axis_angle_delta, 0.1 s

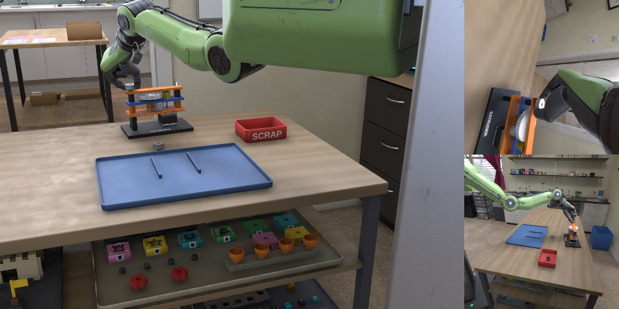R 712 -396 987, 13 -62 -77, 93 34 -12, 10, tips 16 30 124, 16 66 126, 6 43 71, -10 40 63. Base. Camera -135 445 1245, 51 -78 -36, -84 -54 -1

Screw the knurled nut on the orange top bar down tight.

position: 0.0 -0.1 0.1; rotation: 0.64 0.14 -0.76 19.2; gripper: 0.0; thumb: 0.1 1.1 -0.3; index: 0.3 -1.8 -0.5; middle: 0.0 0.0 -0.2; ring: 0.0 0.0 -0.2
base: 0.0 0.0 0.0
